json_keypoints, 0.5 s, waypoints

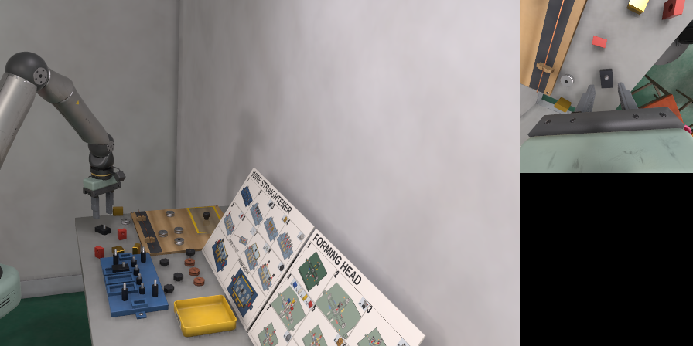R 500 -99 60, 0 0 -100, -96 29 0, 42. Base. Camera -945 -993 807, 91 25 -33, 29 -96 7
{"arm": {"points": [500.2, -99.7, 179.6, 529.6, -108.4, 59.4, 470.0, -90.5, 59.7]}, "base": [0.0, 0.0, 0.000]}

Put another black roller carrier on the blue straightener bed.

{"arm": {"points": [498.7, -99.8, 132.4, 528.1, -108.9, 12.3, 469.0, -89.5, 12.5]}}
